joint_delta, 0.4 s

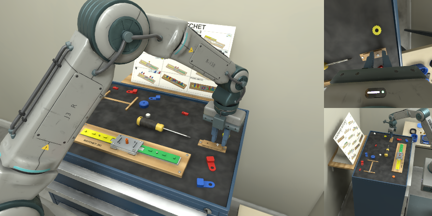R joints 29 36 -3 89 3 54 -25, 540 -295 30, 0 0 -100, -15 -99 0, 23. Torso joints 550. Base. Camera -39 -368 538, 74 35 -57, 43 -90 0

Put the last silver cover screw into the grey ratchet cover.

R500504500501500494500500 B500500500
